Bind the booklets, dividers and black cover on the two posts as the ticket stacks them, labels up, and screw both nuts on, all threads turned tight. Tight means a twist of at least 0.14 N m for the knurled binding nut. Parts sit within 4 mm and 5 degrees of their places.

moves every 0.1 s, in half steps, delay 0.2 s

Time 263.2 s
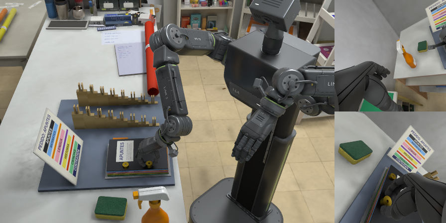C541 R486729443500600501400501491022t512521605i520555604m505556604r491534547l482535543e495646512 L556668407500600500575500566081t513510603i518411604m503410605r489410602l476412586e650625420

R504496504498348500500t500499500i500502501m500501501r500500503l500498502
R504496504498354500500m500502501l500499502
R502496504496364500500t501499501i500502501r500500505l501499505
R500496500494374500500i500501500e472556552
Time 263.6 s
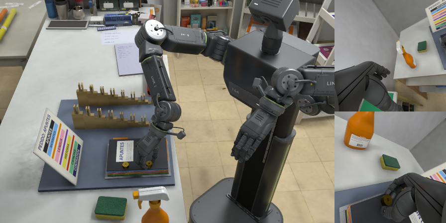C541 R487729443501600502439502421024t512520604i520557605m505557605r492534549l482533544e484652529 L556668408500600500575500566081t513510603i518411604m503410605r489410602l476412586e650625420

R496496498494378500500r500500504e469600542
R496496498494378500500m501501500r500500502e472626522
R496496502494378498500l500500501
R498496504496376496500r500500501l500500501
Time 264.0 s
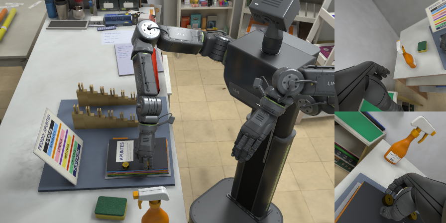C541 R487729443499600503504503400026t512519605i520559605m505559605r492534554l482533549e480664536 L556668407500600500575500566081t513510603i518411604m503410605r489410602l476412586e650626420

R502496502494388496500l500500501
R506498500496412496500
R506498500496446498500t500506500i500495500m500495500
R504498502498484500500
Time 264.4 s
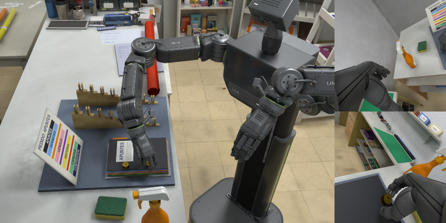C541 R486729443500600501563501422027t512519605i520559605m506559605r492534555l482533550e480677531 L556668407500600500575500566081t513510603i518411604m503410605r489410602l476412586e650625420

R502498504498524500500i500495500m500495500e495488518
R500498504500564502500t500506498i499497499m499497499
R500498504500594502500t501514495i499494498m499494497r500500498l500500498
R500500502500612500500l501500498e495434542
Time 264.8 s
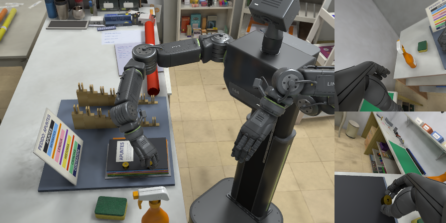C541 R487729443500600500568500427018t512524605i520554605m506555605r492534555l482533550e480676532 L556668407500600500575500566081t513510603i518411604m503410605r489410602l476412586e650625420

R502498502498620500500t501516494i499491497m500491496r500500498 Le497506494
R502498502498622500500t502523491i498487496m500488495r500500498l501501498e507428509
R504498502496622498500t502525490i497486495m500488495r500500498
R502498502496628500500r500500498l500500498
